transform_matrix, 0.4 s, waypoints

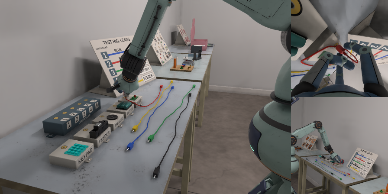R 579 -191 52, 40 -61 -69, 29 -63 72, 31, tips 0 28 103, 19 11 146, -18 11 146. Base. Camera 191 722 378, 29 -90 -33, -95 -31 0
matrix: 0.870 0.289 0.398 0.579 0.487 -0.626 -0.610 -0.191 0.073 0.725 -0.685 0.052; gripper: 0.031; thumb: 0.000 0.028 0.103; index: 0.019 0.011 0.146; middle: -0.018 0.011 0.146
base: 0.000 0.000 0.000

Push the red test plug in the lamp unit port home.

matrix: 0.843 0.404 0.356 0.579 0.539 -0.643 -0.544 -0.193 0.009 0.650 -0.760 0.066; index: 0.019 0.011 0.147
